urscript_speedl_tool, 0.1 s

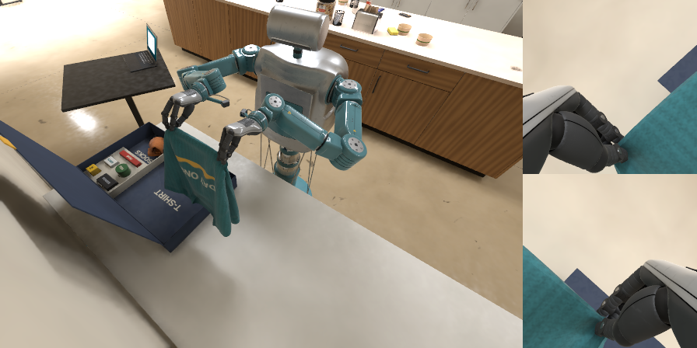R -277 501 590, -45 67 -59, -41 -74 -53, 0, tips 12 37 125, 21 50 125, 3 52 126. L -104 501 457, -45 67 -59, 41 74 53, 0, tips 15 -35 125, 22 -48 125, 3 -49 127. Base. Camera 980, 1 78 62, 100 -1 0

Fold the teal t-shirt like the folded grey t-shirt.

speedl(in_tool([0.000, 0.000, 0.000, 0.00, 0.00, 0.00]), a=5) # right
rq_move(255) # right
set_thumb([0.000, 0.000, 0.000]) # right
set_index([0.000, 0.000, 0.000]) # right
set_middle([0.000, 0.000, 0.000]) # right
speedl(in_tool([0.000, 0.000, 0.000, 0.00, 0.00, 0.00]), a=5) # left
rq_move(255) # left
set_thumb([0.000, 0.000, 0.000]) # left
set_index([0.000, 0.000, 0.000]) # left
set_middle([0.000, 0.000, 0.000]) # left
set_base([-0.073, 0.305, 0.00])
